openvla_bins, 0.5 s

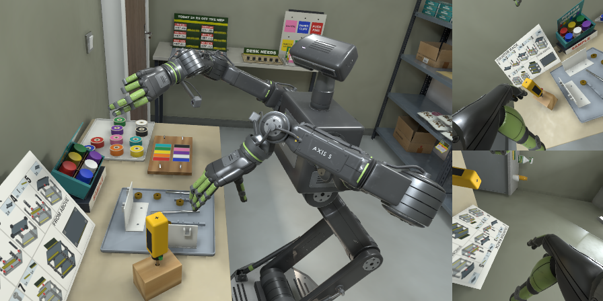R -265 -115 903, -92 39 6, 8 32 -95, 96, tips 15 -12 123, 24 105 124, 6 106 125, -10 40 66, -22 39 60. L -16 114 844, -9 86 50, 98 -2 20, 96, tips 15 12 123, 21 -106 124, 4 -106 125, -13 -107 122, -28 -104 102. Base. Camera 1652, 9 -86 -50

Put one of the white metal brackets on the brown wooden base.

167 173 166 117 229 25 255 128 128 128 128 128 128 128 128 128 128 128 128 128 128 128 128 128 128 128 128 128 255 128 128 128 128 128 128 128 128 128 128 128 128 128 128 128 128 128 128
